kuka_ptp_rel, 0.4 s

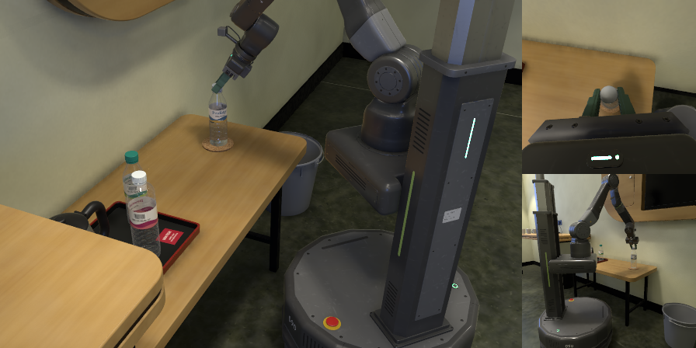R joints -32 44 93 60 19 98, 511 313 708, 30 51 -80, 87 -50 1, 30. Torso joints 298. Camera -1026 803 1408, 78 -32 -53, -37 -93 2

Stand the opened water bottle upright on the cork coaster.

PTP_REL {A1 0.09, A2 0.05, A3 0.03, A4 0.02, A5 0.11, A6 -0.03}
GRIP(64.0)
